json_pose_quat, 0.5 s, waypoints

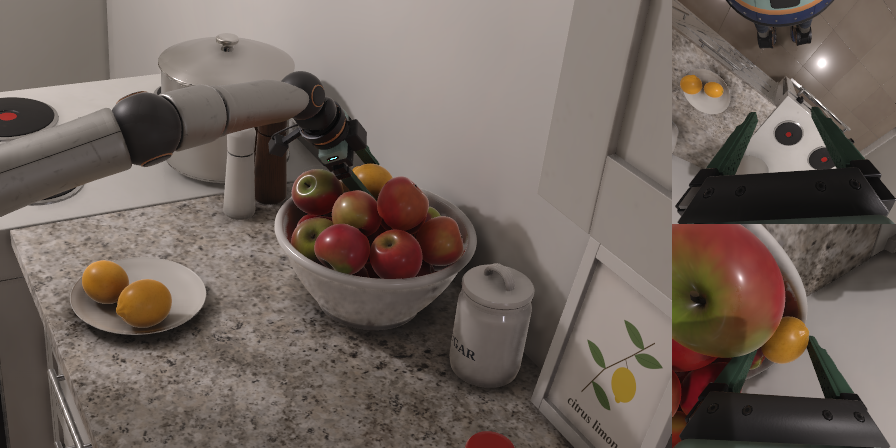R 625 -629 149, 52 -37 -78, 85 29 43, 67. L 347 -21 353, 0 0 -100, 0 100 0, 80. Camera -765 -993 920, 82 25 -51, 33 -94 7
{"right": {"position": [0.625, -0.629, 0.149], "rotation": [0.334, 0.593, 0.732, 0.022], "gripper": 0.067}, "left": {"position": [0.347, -0.021, 0.353], "rotation": [0.000, -0.001, 1.000, -0.001], "gripper": 0.080}}

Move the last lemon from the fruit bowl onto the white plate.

{"right": {"position": [0.592, -0.598, 0.224], "rotation": [0.317, 0.574, 0.755, 0.015], "gripper": 0.064}}
